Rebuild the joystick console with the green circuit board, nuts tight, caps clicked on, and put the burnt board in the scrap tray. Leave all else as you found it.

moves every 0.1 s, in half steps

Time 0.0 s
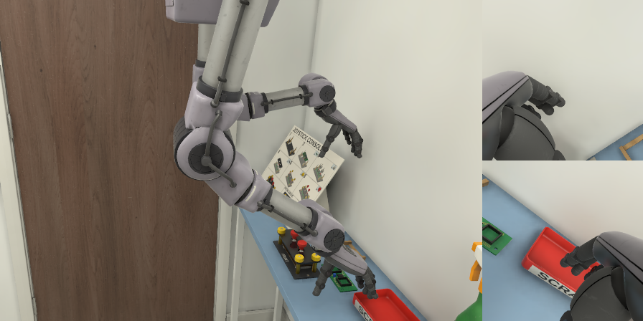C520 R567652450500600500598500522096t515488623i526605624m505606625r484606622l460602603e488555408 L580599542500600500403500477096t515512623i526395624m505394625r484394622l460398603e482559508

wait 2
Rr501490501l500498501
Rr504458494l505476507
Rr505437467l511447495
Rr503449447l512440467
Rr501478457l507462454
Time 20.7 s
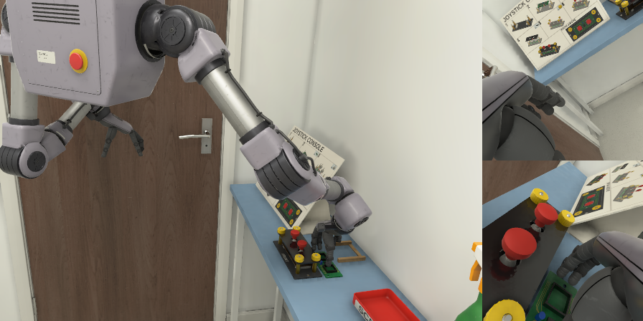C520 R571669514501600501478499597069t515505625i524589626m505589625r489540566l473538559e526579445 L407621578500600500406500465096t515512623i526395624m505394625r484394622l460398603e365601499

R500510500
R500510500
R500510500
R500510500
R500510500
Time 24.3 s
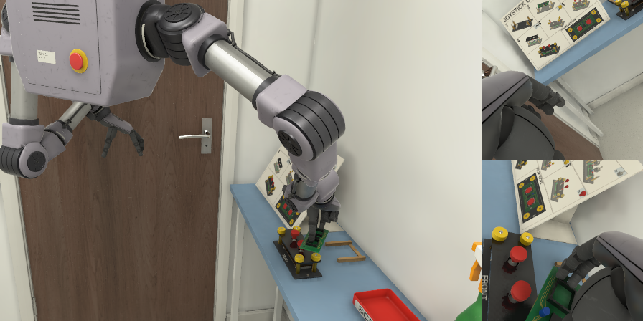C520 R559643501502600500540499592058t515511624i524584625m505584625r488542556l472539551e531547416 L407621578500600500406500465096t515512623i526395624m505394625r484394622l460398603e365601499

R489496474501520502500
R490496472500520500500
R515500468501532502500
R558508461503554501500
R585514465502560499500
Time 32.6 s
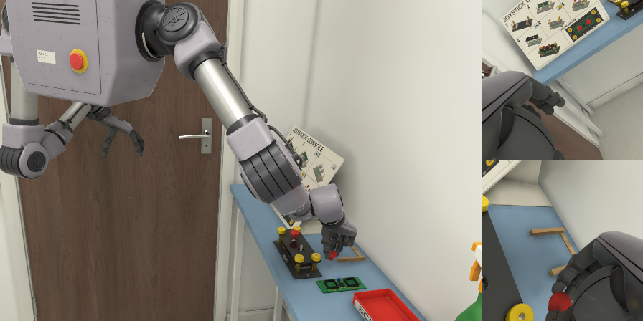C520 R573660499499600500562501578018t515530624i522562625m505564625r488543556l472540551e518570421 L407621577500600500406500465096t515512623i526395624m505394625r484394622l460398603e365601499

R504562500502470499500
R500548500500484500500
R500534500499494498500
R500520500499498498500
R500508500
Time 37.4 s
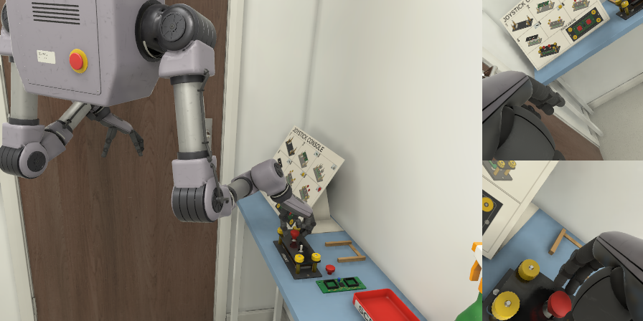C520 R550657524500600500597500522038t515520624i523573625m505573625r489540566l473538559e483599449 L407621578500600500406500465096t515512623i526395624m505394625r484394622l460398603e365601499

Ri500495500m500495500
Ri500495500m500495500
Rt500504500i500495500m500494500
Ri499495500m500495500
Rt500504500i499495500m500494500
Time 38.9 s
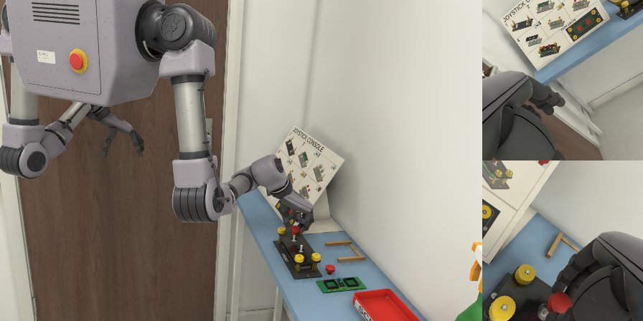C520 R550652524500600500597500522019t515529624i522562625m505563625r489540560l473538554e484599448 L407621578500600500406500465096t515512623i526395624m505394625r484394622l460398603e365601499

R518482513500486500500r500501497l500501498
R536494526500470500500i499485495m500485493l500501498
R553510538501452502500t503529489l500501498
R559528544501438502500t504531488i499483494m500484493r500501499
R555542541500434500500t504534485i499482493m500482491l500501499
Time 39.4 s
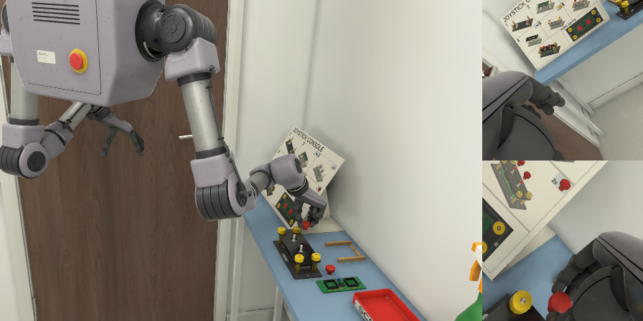C520 R560653531499600500584501554018t514529624i522562625m505563625r488541557l472539551e497596449 L407621578500600500406500465096t515512623i526395624m505394625r484394622l460398603e365601499

R548552536502436499500t505536484i498481493m500481491r500501499
R534558523502446499500r500501499
R522560511502460499500
R507552505503478501500
R499534503501492502500
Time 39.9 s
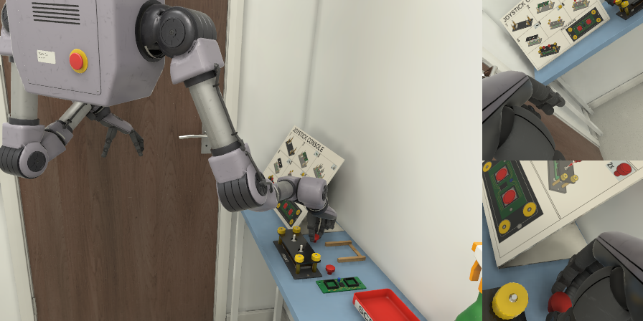C520 R568668537500600500553500585018t514529624i522562625m505563625r488543556l472540551e506595457 L407621578500600500406500465096t515512623i526395624m505394625r484394622l460398603e365601499

R497518499500498500500
hold
hold
hold
Rt504528489i499485494m500486493
Rt501510497i500495498m500495498
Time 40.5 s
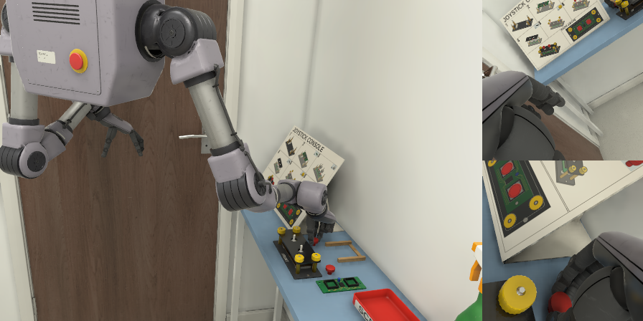C520 R568670537500600500553500585018t514529624i522562625m505563625r488543556l472540551e506595458 L407621578500600500406500465096t515512623i526395624m505394625r484394622l460398603e365601499

Rt500499500i500501500m500501500
hold
Ri500501500
Rt500500499m500501500
Rt500498500i500503500m500503500
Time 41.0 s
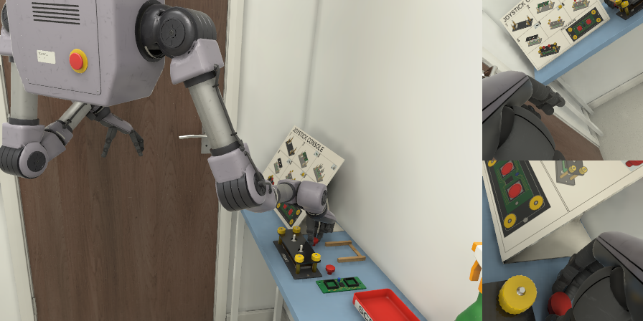C520 R568670537499600500553500585023t514526624i522564625m505565626r488543556l472540551e506595458 L407621578500600500406500465096t515512623i526395624m505394625r484394622l460398603e365601499

Rt501494500i501508500m500507500r500499503l500499502
Rt501494501i501508500m500507500r500498506l501498505
Rt501497501m500504500r500498508l501498506
Ri500501500l500499505
Rt500501500r500500504l500500504
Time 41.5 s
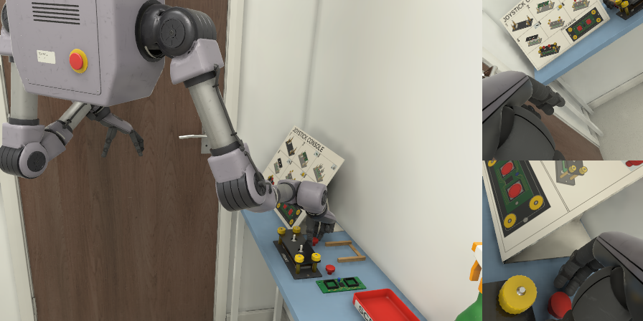C520 R568670537499600500553500585036t515521625i523572625m505572626r489540563l473538557e506595458 L407621578500600500406500465096t515512623i526395624m505394625r484394622l460398603e365601499

R500498500
R501486502r500500502
R502472499500504500500
R497452490500524500500
R492440480500546500500
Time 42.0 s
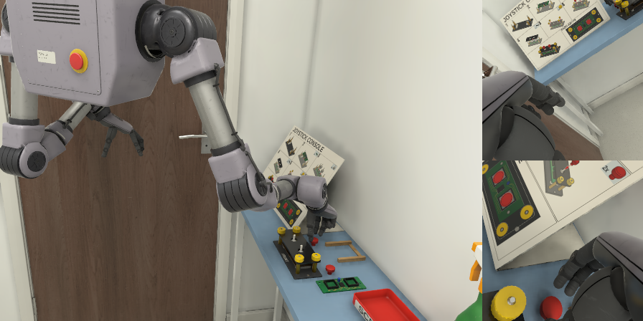C520 R568664537500600500559500581035t515522625i523572625m505572626r489540566l473538559e506594455 L407621578500600500406500465096t515512623i526395624m505394625r484394622l460398603e365601499

R485446467500558500500
R481460458500564500500
R479474455500564500500
R478486453500564500500
R480492452498564501500
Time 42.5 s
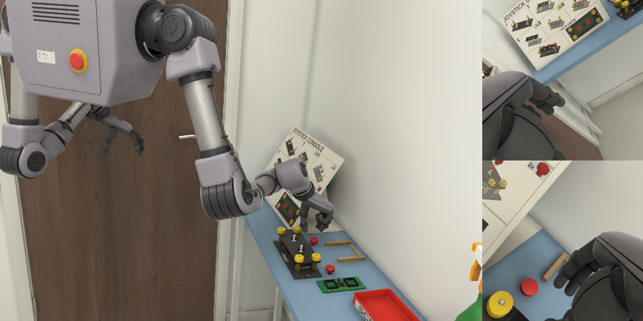C520 R563653526500600501593500536035t515522624i523572625m505572626r489540566l473538559e497595447 L407621578500600500406500465096t515512623i526395624m505394625r484394622l460398603e365601499

R480496452498566501500
R479496455497564499500
R479498455497564499500
R480498452498564501500
R479498450498564501500
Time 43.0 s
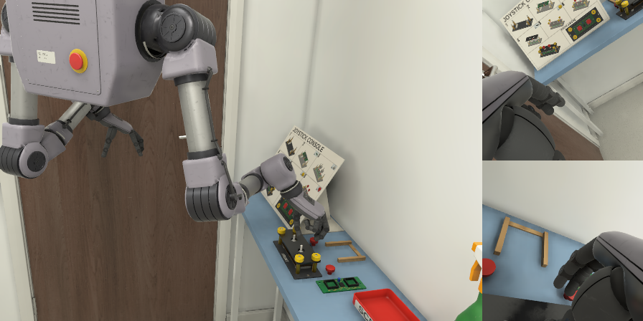C520 R557652513500600501597500476035t515522624i523572625m505572626r489540566l473538559e490598448 L407621578500600500406500465096t515512623i526395624m505394625r484394622l460398603e365601499

R478498448498564501500
R474500446498564501500
R474510441498560501500
R476522445498552501500
R484534465498530501500
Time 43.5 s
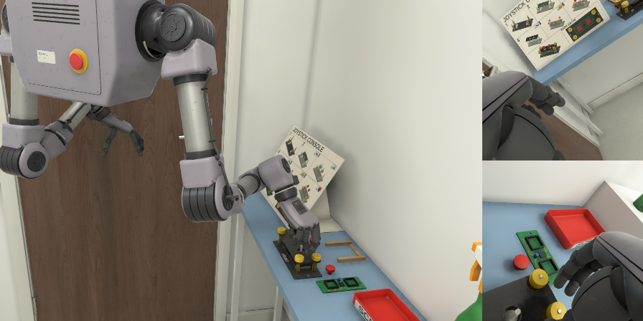C520 R551654498501600501569500427035t515522624i523572625m505572626r489540566l473538559e488598447 L407621578500600500406500465096t515512623i526395624m505394625r484394622l460398603e365601499

R494540488498510501500
R497526499
R500508500
hold
hold
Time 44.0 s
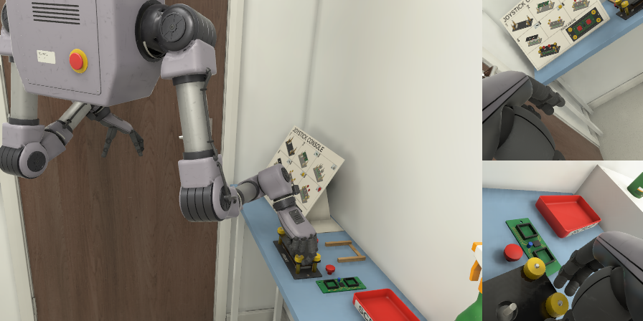C520 R550659496500600500566500424035t515522624i523572625m505572626r489540566l473538559e487598449 L407621578500600500406500465096t515512623i526395624m505394625r484394622l460398603e365601499

Rt500502500i500498500m500498500
Rt500505500i500495500m500494500
R501500502499498503500t500505500i500495500
Rt500505500i499495500m500494500
R500500500500498500500t500505500i499495500m500494500
Rt500505500i499495500m500499500
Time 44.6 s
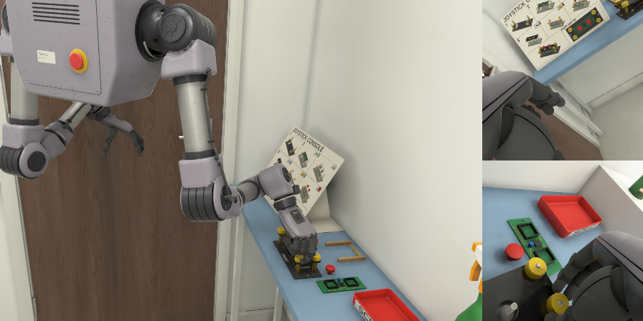C520 R550659496499600500566500425022t515528625i522565626m505565626r489540566l473538559e487598449 L407621578500600500406500465096t515512623i526395624m505394625r484394622l460398603e365601499

R498502501500490500500t500504500i499494500m500500499
R498502501500454500500t500504499i500497499m500496498
R497500499500416500500t501510497i500494498m500491497r500500497l500500498
R496500497500400500500t501516494i499492496m500488496
R497500499502394499500t501519494i499490497m500489496r500500497l500500497
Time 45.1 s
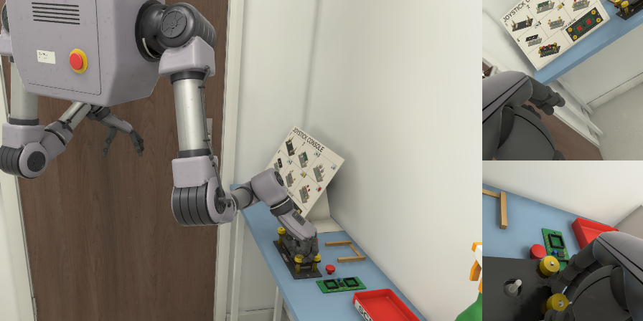C520 R550660496500600499595500468017t516531624i522562625m505563625r489540564l473538558e484594436 L407621578500600500406500465096t515512623i526395624m505394625r484394622l460398603e365601499

R499500498503392501500t500519494i499490497m500488496r500500497
R498498496501394502500l500500498
R498498496500396500500m500489496r500500497l500500498
R498500496503396501500t500519493i499492497r500500497l500500498
R500500496503402501500
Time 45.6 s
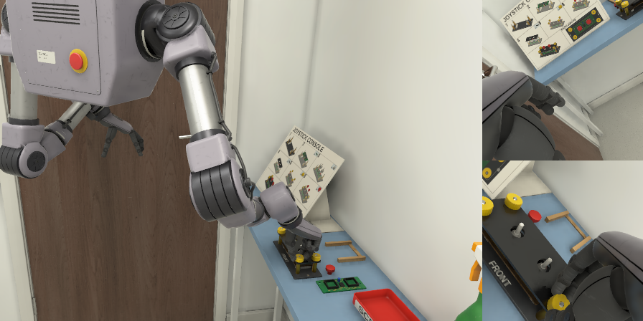C520 R549660496500600499578501563016t516531624i522561625m505563626r489540560l473538555e498576415 L407621578500600500406500465096t515512623i526395624m505394625r484394622l460398603e365601499

R500498496501412502500r500501497l500501498
R503498496501418502500
R503498496500426500500
R503500496500434500500r500501499l500501498
R505500497500438500500
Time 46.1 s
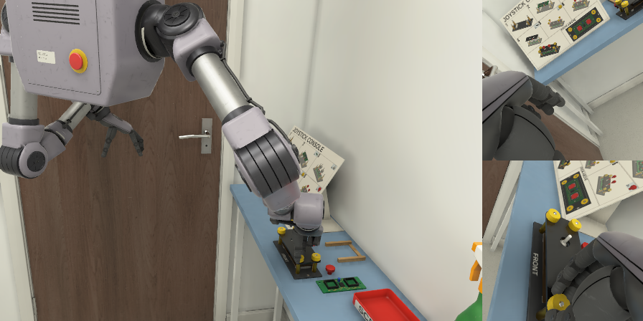C520 R549660496501600500517500599016t516531624i522561625m505563626r488542557l472539552e517563414 L407621578500600500406500465096t515512623i526395624m505394625r484394622l460398603e365601499

R505500497498440501500
R505500497498438501500
R505498497498432501500
R504498500499420503500
R504498500499414503500t499518494r500501500l500501500
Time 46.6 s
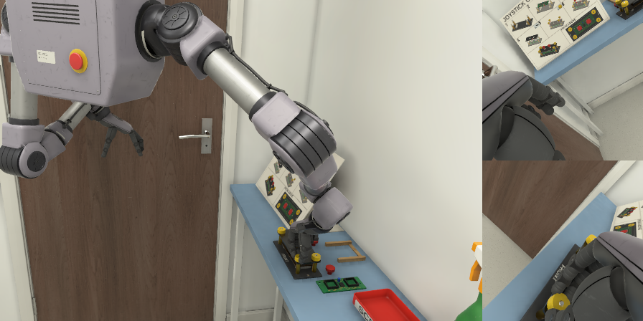C520 R549660495501600499455501589016t516531624i522562625m505563626r488542556l472540551e531557423 L407621578500600500406500465096t515512623i526395624m505394625r484394622l460398603e365601499

R504498500501416502500
R505498502501414502500
R505498502498412501500
R504498503498432501500
R502498504498470501500
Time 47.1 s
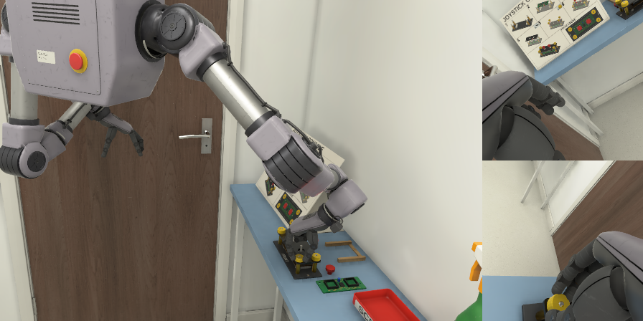C520 R550659495500600501406500535016t516531624i522562625m505563626r488543556l472541551e529571436 L407621578500600500406500465096t515512623i526395624m505394625r484394622l460398603e366601499

hold
hold
Rt499518494
Rt499509498i500496499m500495498
R502498504500502500500t501500500i500501500m500499500
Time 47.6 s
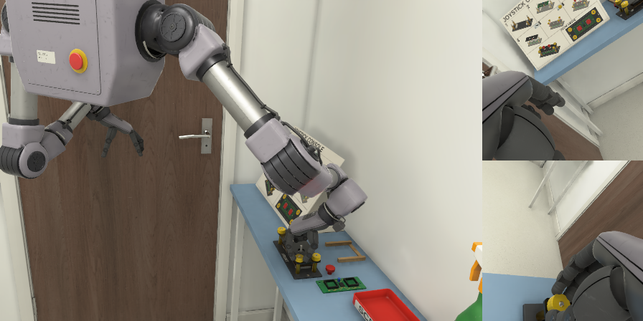C520 R550659495500600500405500532017t515531624i522562625m505563626r488543556l472541551e529572437 L407621577500600500406500465096t515512623i526395624m505394625r484394622l460398603e365601499

Rt500499500m500501500
R502500504500510500500i500501500
R501500502499548498500t499500500i500501500m500501500
R501500502499590498500t500499500i500501500m500502500
R499500498502610499500t500496500i500504500m500505500r500499501l500500501
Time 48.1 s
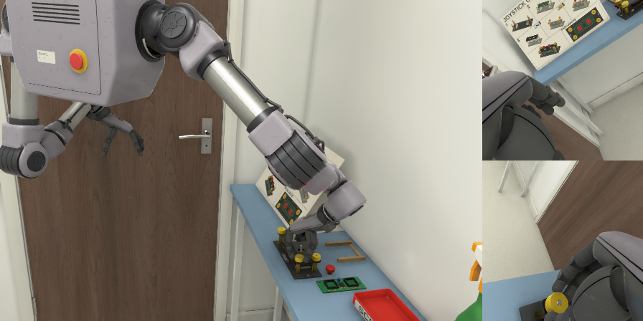C520 R550659495501600499423501563022t515528624i522565625m505565626r488543556l472541551e530565430 L407621578500600500406500465096t515512623i526395624m505394625r484394622l460398603e365601499

R499500498502610499500t500496500i501505500r500498505l500499504
R499500498502592499500i500505500r500499505l501497505
R496500502502572499500i500502500r500499505l501498506
R496500502502564499500m500500499r500499505
R496500502502562499500r500499504l500500503
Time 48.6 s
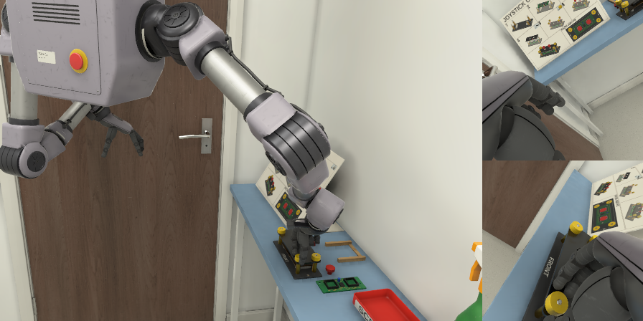C520 R550659495500600498493502600030t515525624i523570625m505569626r489541563l473538558e526557417 L407621578500600500406500465096t515512623i526395624m505394625r484394622l460398603e365601499

R496500502502560499500r500499503
R499500503502560499500
R499502503501566497500
R498502501501570497500
R498502501501576497500
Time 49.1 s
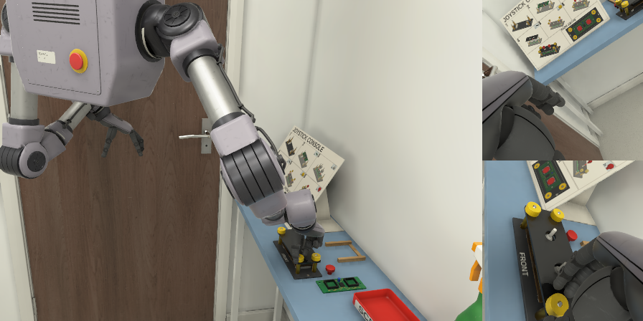C520 R550659496499600499551501586030t515524624i523570625m505569625r489540566l473538559e507569412 L407621578500600500406500465096t515512623i526395624m505394625r484394622l460398603e365601499

R501502502501592497500
R501502502499604498500
R501500502499610498500
R501500502499616498500
R501500502499616498500
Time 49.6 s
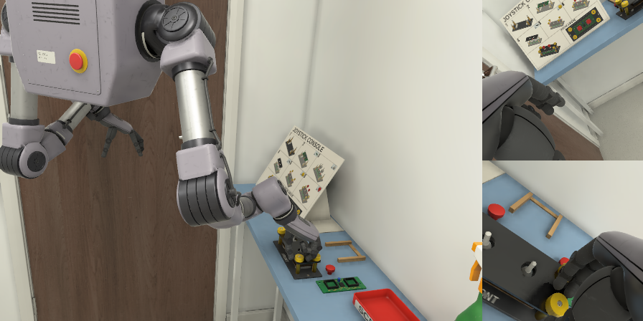C520 R550659496499600501600501508030t515524624i523570625m505569625r489540566l473538559e488587425 L407621577500600500406500465096t515512623i526395624m505394625r484394622l460398603e366601499

R501500502497614499500
R503502501496612500500
R501500502496606500500
R499498503496566500500
hold
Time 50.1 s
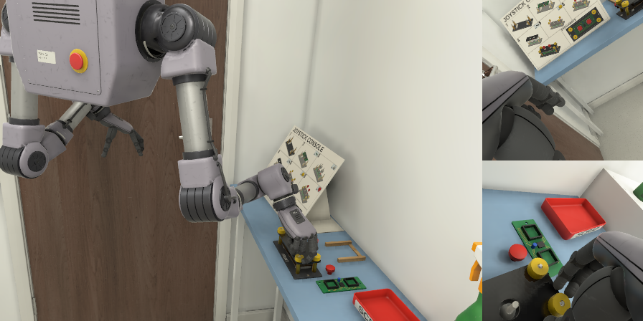C520 R550659497500600501567501426030t515524624i523570625m505569625r489540566l473538559e487598448 L407621578500600500406500465096t515512623i526395624m505394625r484394622l460398603e366601499

R498502496498504501500
hold
hold
Rt500502500i500498500m500499500
Rt500505500i500495500m500496500
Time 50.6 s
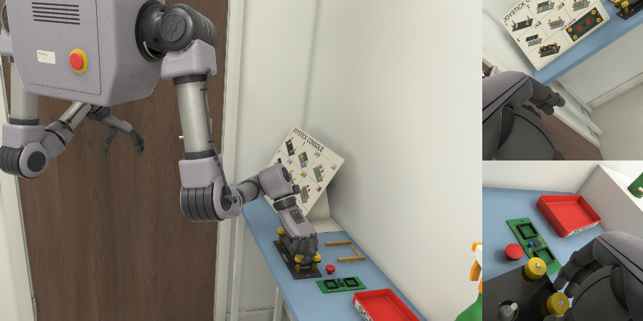C520 R550659496500600500565500424028t515525624i522569625m505569625r489540566l473538559e487598449 L407621578500600500406500465096t515512623i526395624m505394625r484394622l460398603e365601499

R502500499500498500500
Rt500505500i500495500m500496500
R500500500500498500500t499504500i500495500m500496500
R500500500500496500500t499499500i500495500m500496500
R500500500500490500500t500503499i500498499m500499499
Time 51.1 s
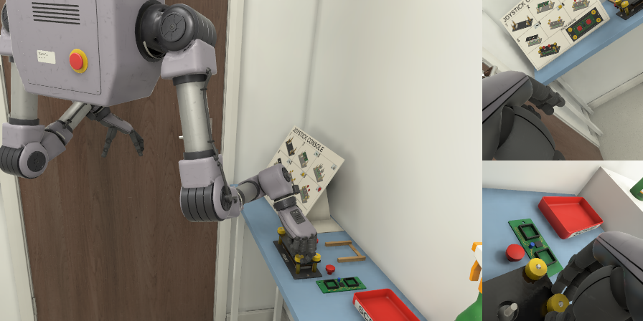C520 R551659496500600500568500427020t515529625i522563626m505564626r489540566l473538559e487598448 L407621578500600500406500465096t515512623i526395624m505394625r484394622l460398603e365601499

R497500499500456500500t501511497i500496498m500496498r500500498l500500499
R496500500500416500500t502519494i499493497m500493497r500500497l500500497
R497500499500398500500t502520493i499491497m500491496
R499500498500394500500r500500497
R501498497502394499500t501518494r500500497l500500498
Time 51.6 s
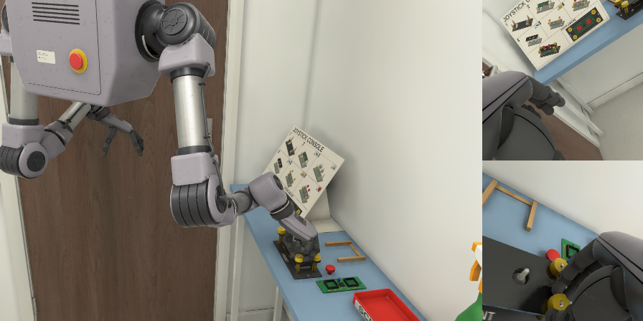C520 R550659497500600499600500498016t516532624i522562625m505564624r489540562l473538556e485591431 L407621578500600500406500465096t515512623i526395624m505394625r484394622l460398603e365601499

R500498496502394499500m500491497l500500498
R500498496503394501500t500518494r500500497l500500498
R501498497501396502500l500501498
R503498496501402502500r500501497l500501498
R503498496503408501500
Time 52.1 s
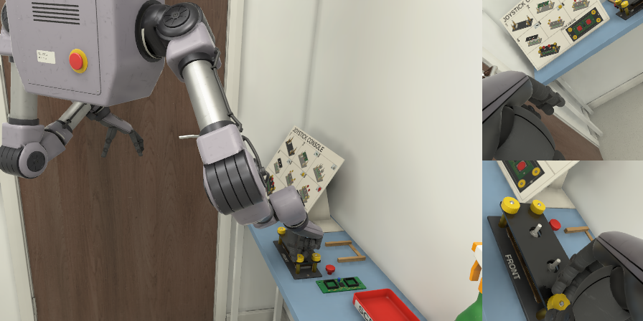C520 R549659496500600499559501580016t516532624i522562625m505564625r488541558l473539553e502573413 L407621578500600500406500465096t515512623i526395624m505394625r484394622l460398603e365601499

R504498498502418499500l500501498
R504498498500428500500r500501499
R505498497500434500500
R505500497500440500500
R506500499498440501500r500502499
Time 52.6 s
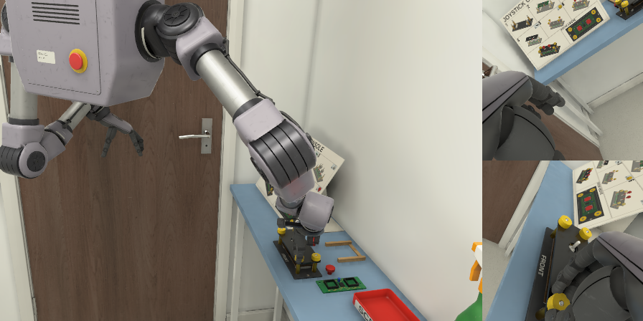C520 R549659495501600500499500600017t516532624i522562625m505564625r488542556l472540551e521560415 L407621578500600500406500465096t515512623i526395624m505394625r484394622l460398603e365601499

R506500499498442501500
R504500500498432501500
R504498500499420503500
R504498500499414503500
R504498500501414502500
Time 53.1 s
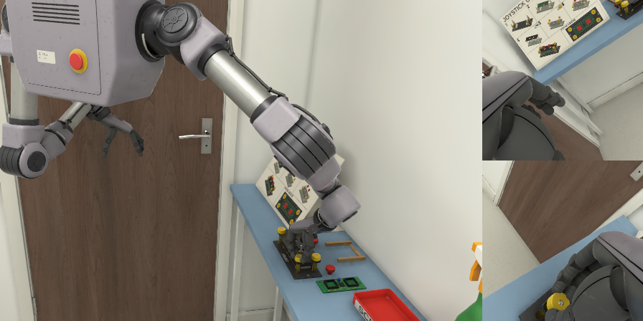C520 R550659495501600500435501576017t516532624i522563625m505564625r488543555l472540551e531559425 L407621578500600500406500465096t515512623i526395624m505394625r484394622l460398603e366601499

R504498503501414502500
R504498503498414501500
R504498503498434501500
R502498504498470501500
hold
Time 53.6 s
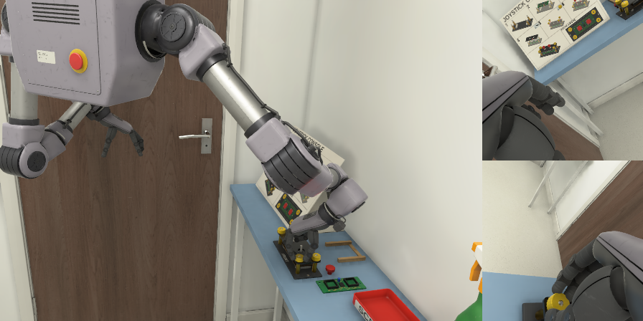C520 R550659495500600501405500532017t516532624i522563625m505564625r488543555l472540551e529572437 L407621577500600500406500465096t515512623i526395624m505394625r484394622l460398603e366601499

hold
Rt499517494
R501498502500502500500t499508498i500496499m500496499
Rt501500500i500501500m500500501
R501500502500502500500t500499500m500501500
R501500502500510500500i500501500
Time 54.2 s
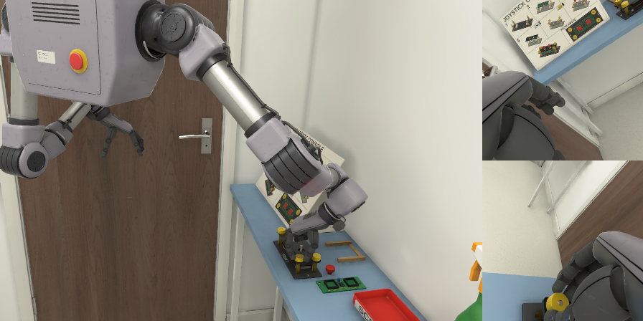C520 R550659495500600500406500533020t517530624i522564625m505565626r488543555l472540551e529572437 L407621578500600500406500465096t515512623i526395624m505394625r484394622l460398603e365601499

R501500502500550500500t499500500m500501499
R500500500500590500500t500499500i500501500m500502500
R499500498500610500500t500497500i500504500m500504500
R497500499500608500500m500503500
R497500499502592499500
